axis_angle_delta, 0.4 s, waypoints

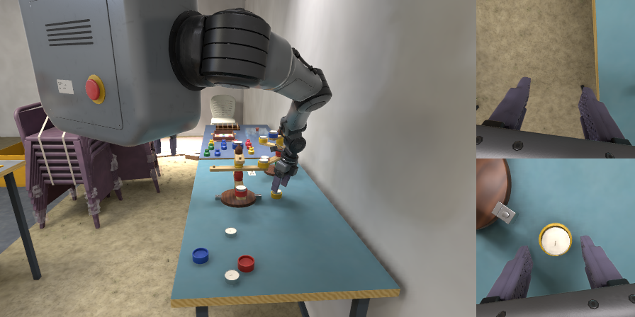R 623 -102 856, 5 26 -97, 99 -16 0, 62. L 420 338 984, 0 0 -100, 25 -97 0, 62. Base. Camera -364 -499 1336, 81 49 -33, 52 -85 1

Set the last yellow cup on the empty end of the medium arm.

right position: 0.1 0.8 -3.0; rotation: -0.51 0.60 -0.62 0.4
left position: 0.0 0.0 0.0
base: 0.0 0.0 0.0
